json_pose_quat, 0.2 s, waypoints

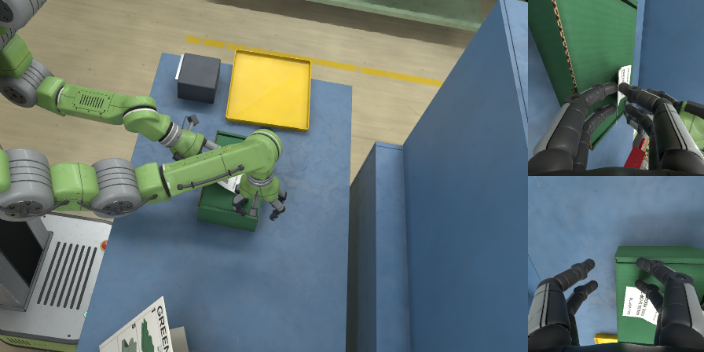R 633 33 917, 11 -1 -99, -99 5 -11, 58, tips 18 -37 146, 18 37 147, -18 37 147, -18 -37 146. L 524 118 927, 81 -11 -57, 57 -7 82, 0, tips 19 10 146, 18 -5 146, -18 -6 147, -18 22 147. Base. Camera 555 -567 2064, 6 52 -85, 99 11 13
{"right": {"position": [0.633, 0.033, 0.917], "rotation": [0.038, -0.687, 0.724, -0.042], "gripper": 0.058, "thumb": [0.018, -0.037, 0.146], "index": [0.018, 0.037, 0.147], "middle": [-0.018, 0.037, 0.147], "ring": [-0.018, -0.037, 0.146]}, "left": {"position": [0.524, 0.118, 0.927], "rotation": [0.348, 0.666, 0.585, 0.305], "gripper": 0.000, "thumb": [0.019, 0.010, 0.146], "index": [0.018, -0.005, 0.146], "middle": [-0.018, -0.006, 0.147], "ring": [-0.018, 0.022, 0.147]}, "base": [0.000, 0.000, 0.000]}

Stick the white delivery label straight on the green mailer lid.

{"right": {"position": [0.632, 0.032, 0.911], "rotation": [0.040, -0.686, 0.725, -0.043], "gripper": 0.060, "index": [0.018, 0.039, 0.148], "middle": [-0.018, 0.038, 0.146], "ring": [-0.018, -0.037, 0.147]}, "left": {"thumb": [0.019, 0.003, 0.144], "middle": [-0.018, -0.006, 0.146], "ring": [-0.018, 0.016, 0.145]}}
